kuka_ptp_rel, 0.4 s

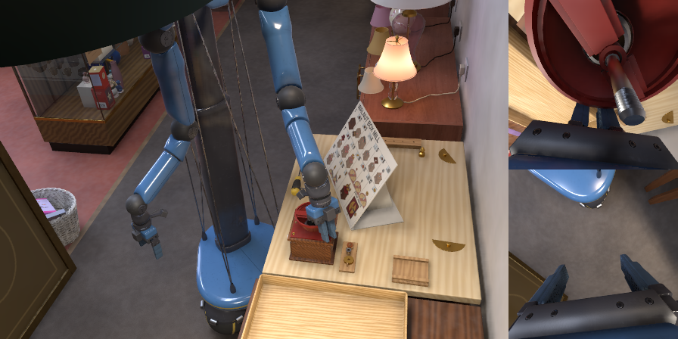R joints 78 -10 71 0 -62 0, 132 -449 726, 0 0 -100, 98 22 0, 94. L joints -23 36 46 -7 -67 23, 646 1 924, 27 1 -96, 3 100 1, 18. Torso joints 831. Base. Camera 1556 -714 2111, -70 37 -61, 53 84 -10

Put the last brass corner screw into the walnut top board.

R: PTP_REL {A1 0.08, A2 -0.02, A3 0.03, A4 0.03, A5 0.00, A6 -0.09}
L: PTP_REL {A1 0.17, A2 -0.73, A3 3.89, A4 0.11, A5 -3.12, A6 -0.33}
